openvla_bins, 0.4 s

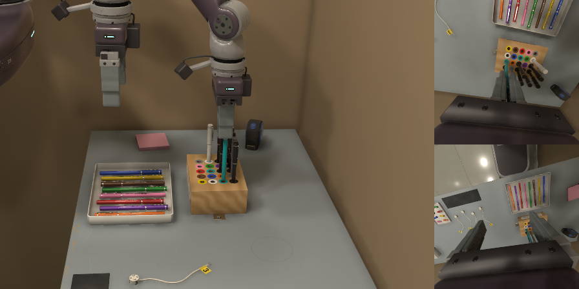R -180 -100 1048, -4 89 45, -5 -45 89, 94. L 16 -29 1189, -3 89 45, -10 -45 89, 10. Camera 1536, 4 -89 -45

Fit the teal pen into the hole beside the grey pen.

128 128 128 128 128 128 255 128 134 131 128 128 128 0
